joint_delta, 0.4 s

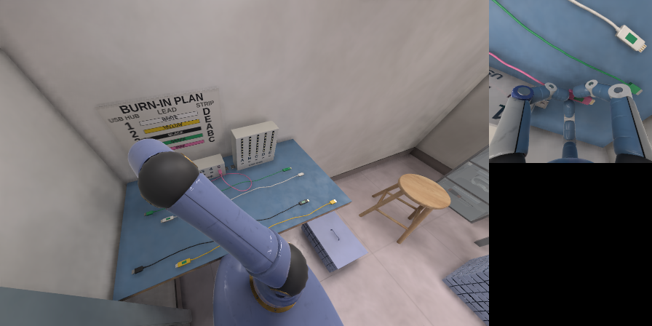R joints -52 39 -31 87 23 60 -74, 502 267 810, -1 0 -100, 1 100 0, 11, tips 0 -11 131, 14 5 133, -14 6 133. Torso joints 395. Base. Camera 14 122 1420, 64 -25 -73, -37 -93 0

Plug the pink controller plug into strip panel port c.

R479463493540487495513489t500501500i492498496m509498495
